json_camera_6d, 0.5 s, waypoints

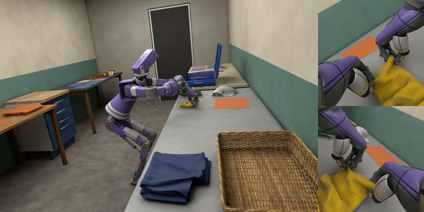R 301 -19 1965, 15 91 38, 96 -23 18, 0, tips 17 43 122, 21 58 124, 4 58 124, -13 55 121. L 304 -49 2057, 11 98 18, -93 4 37, 1, tips 16 -42 122, 21 -58 125, 4 -59 124, -12 -56 122. Base. Camera 608, -12 -95 -28
{"right": {"position": [0.301, -0.019, 1.965], "rotation": [-0.249, -0.340, 0.907, 0.957, -0.228, 0.177], "gripper": 0.000, "thumb": [0.017, 0.043, 0.122], "index": [0.021, 0.058, 0.124], "middle": [0.004, 0.058, 0.124], "ring": [-0.013, 0.055, 0.121]}, "left": {"position": [0.304, -0.049, 2.057], "rotation": [-0.351, 0.207, -0.913, -0.930, 0.038, 0.366], "gripper": 0.001, "thumb": [0.016, -0.042, 0.122], "index": [0.021, -0.058, 0.125], "middle": [0.004, -0.059, 0.124], "ring": [-0.012, -0.056, 0.122]}, "base": [0.000, 0.000, 0.000]}

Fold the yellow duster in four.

{"right": {"position": [0.291, -0.056, 1.952], "rotation": [-0.249, -0.339, 0.907, 0.958, -0.227, 0.177], "gripper": 0.000, "thumb": [0.017, 0.049, 0.120], "index": [0.021, 0.052, 0.122], "middle": [0.004, 0.057, 0.124], "ring": [-0.013, 0.055, 0.121]}, "left": {"position": [0.294, -0.087, 2.050], "rotation": [-0.351, 0.207, -0.913, -0.930, 0.038, 0.366], "gripper": 0.000, "thumb": [0.016, -0.049, 0.120], "index": [0.021, -0.051, 0.123], "middle": [0.004, -0.055, 0.124], "ring": [-0.012, -0.053, 0.122]}, "base": [0.000, 0.000, 0.000]}
